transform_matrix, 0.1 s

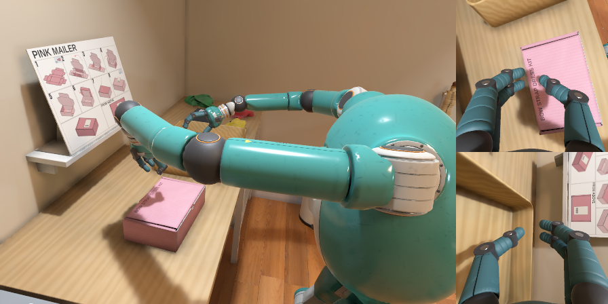R 629 -365 165, 74 52 -43, 45 9 89, 24, tips 0 -21 145, 12 20 146, -12 20 147. L 619 -25 166, -1 -47 -88, -95 29 -14, 22, tips 0 20 146, 12 -19 147, -12 -19 147. Base. Camera 239 728 635, 18 -88 -44, -97 -23 7
right matrix: -0.501 0.446 0.742 0.629 0.851 0.095 0.517 -0.365 0.160 0.890 -0.427 0.165; gripper: 0.024; thumb: 0.000 -0.021 0.145; index: 0.012 0.020 0.146; middle: -0.012 0.020 0.147
left matrix: -0.317 -0.948 -0.014 0.619 -0.835 0.286 -0.470 -0.025 0.450 -0.137 -0.882 0.166; gripper: 0.022; thumb: 0.000 0.020 0.146; index: 0.012 -0.019 0.147; middle: -0.012 -0.019 0.147
base: 0.000 0.000 0.000

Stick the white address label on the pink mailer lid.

right matrix: -0.542 0.404 0.737 0.628 0.832 0.130 0.540 -0.373 0.122 0.906 -0.406 0.165; index: 0.012 0.020 0.147; middle: -0.012 0.020 0.146
left matrix: -0.317 -0.948 -0.015 0.618 -0.835 0.286 -0.470 -0.025 0.450 -0.136 -0.882 0.165; thumb: 0.000 0.021 0.146
